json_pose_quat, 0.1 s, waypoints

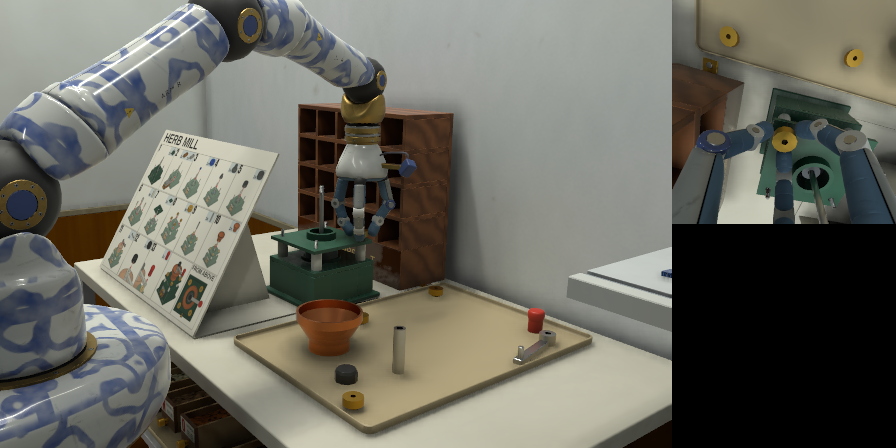R 641 159 942, 0 -1 -100, -97 23 0, 27, tips 0 -21 147, 19 11 147, -18 11 147. Base. Camera -52 -717 1219, 57 79 -23, 81 -59 1
{"arm": {"position": [0.641, 0.159, 0.942], "rotation": [0.003, 0.622, -0.783, 0.004], "gripper": 0.027, "thumb": [0.000, -0.021, 0.147], "index": [0.019, 0.011, 0.147], "middle": [-0.018, 0.011, 0.147]}, "base": [0.000, 0.000, 0.000]}

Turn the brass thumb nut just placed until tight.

{"arm": {"rotation": [0.003, 0.526, -0.850, 0.003], "gripper": 0.008, "thumb": [0.000, -0.017, 0.147], "index": [0.015, 0.009, 0.146], "middle": [-0.016, 0.009, 0.147]}, "base": [0.000, -0.001, 0.000]}
